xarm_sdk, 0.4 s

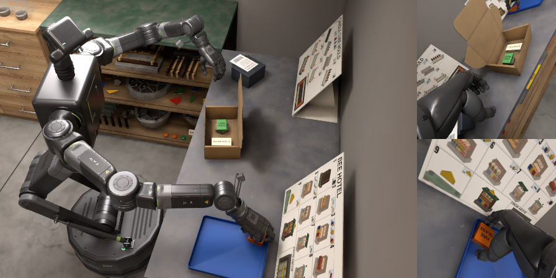R 692 -457 28, 3 0 -100, 94 -35 3, 65, tips 15 8 125, 24 91 125, 7 85 125, -10 40 66, -21 39 59. L 525 235 135, 0 0 -100, -76 64 0, 44, tips 15 -17 124, 21 -76 126, 4 -77 125, -12 -77 122, -28 -79 109. Base. Camera 573 -1115 1250, -3 66 -75, 100 3 -2
right.set_servo_cartesian([692.4, -456.6, 28.2, 178.5, -0.4, 69.4])
right.set_gripper_position(578)
right.move_thumb(14.6, 7.8, 124.6)
right.move_index(24.4, 90.6, 125.1)
right.move_middle(6.6, 85.5, 125.1)
right.move_ring(-9.8, 39.9, 65.8)
right.move_little(-21.5, 38.9, 59.4)
left.set_servo_cartesian([525.4, 235.2, 135.4, -179.7, 0.0, -130.2])
left.set_gripper_position(389)
left.move_thumb(15.4, -17.4, 123.9)
left.move_index(20.6, -76.1, 125.5)
left.move_middle(3.9, -76.6, 125.1)
left.move_ring(-12.5, -76.7, 121.7)
left.move_little(-27.7, -78.9, 109.0)
base.move(0.0, 0.0, 0.0)

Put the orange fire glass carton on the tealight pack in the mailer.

right.set_servo_cartesian([690.0, -456.9, 22.7, 179.5, -0.1, 69.6])
right.set_gripper_position(486)
right.move_thumb(14.7, 12.8, 124.6)
right.move_index(23.4, 88.8, 125.0)
right.move_middle(6.6, 76.9, 125.1)
right.move_ring(-9.9, 40.4, 66.0)
right.move_little(-21.3, 38.8, 59.5)
left.set_servo_cartesian([525.6, 235.0, 135.6, -179.7, 0.0, -130.2])
left.set_gripper_position(391)
left.move_thumb(15.4, -17.1, 123.9)
left.move_index(20.6, -76.2, 125.5)
left.move_ring(-12.5, -76.8, 121.7)
left.move_little(-27.7, -79.0, 109.0)
base.move(-0.1, 0.0, 0.0)
